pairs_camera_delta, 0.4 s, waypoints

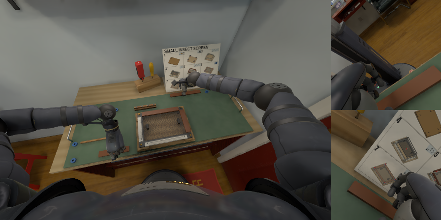R 115 -130 785, 0 58 82, -19 -80 57, 25, tips 16 19 106, 17 74 107, 6 43 74, -10 40 66, -22 39 59. L -250 208 583, 0 57 82, -19 -80 56, 24, tips 16 -19 106, 17 -74 108, 6 -43 74, -10 -40 66, -22 -39 60. Base. Head 0 55. Camera 1456, 0 -57 -82

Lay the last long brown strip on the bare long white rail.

R: position x=+40 y=-13 z=+43 rotation rx=+0.2 ry=+0.0 rz=+0.1 grip=+1 thumb thumb_x=+0 thumb_y=+0 thumb_z=+1 index index_x=+0 index_y=+0 index_z=+0 middle middle_x=+0 middle_y=+0 middle_z=+0 ring ring_x=+0 ring_y=+0 ring_z=+0 little little_x=+0 little_y=+0 little_z=+0 | L: position x=+0 y=+0 z=+0 rotation rx=-0.2 ry=+0.0 rz=+0.0 grip=-1 thumb thumb_x=+0 thumb_y=+0 thumb_z=+0 index index_x=+0 index_y=+0 index_z=+0 middle middle_x=+0 middle_y=+0 middle_z=+0 ring ring_x=+0 ring_y=+0 ring_z=+0 little little_x=+0 little_y=+0 little_z=+0 | base forward=+0 left=+0 turn_left=+0.0
